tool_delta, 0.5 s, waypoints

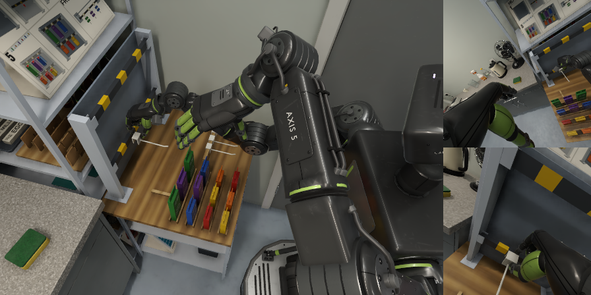R -253 802 641, -20 97 -13, -96 -16 24, 7, tips 15 32 124, 15 63 125, 7 45 63, -10 42 56, -22 42 51. L 1 462 370, 0 100 0, 100 0 -2, 96, tips 15 12 123, 21 -106 124, 4 -106 125, -13 -107 122, -28 -104 102. Base. Camera 1044, 3 80 59, 100 -4 0

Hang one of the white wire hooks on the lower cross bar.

R523548520499500500493t501512497i502490496m500500500r500500500l501499501 L500501500500500500500 B500500500
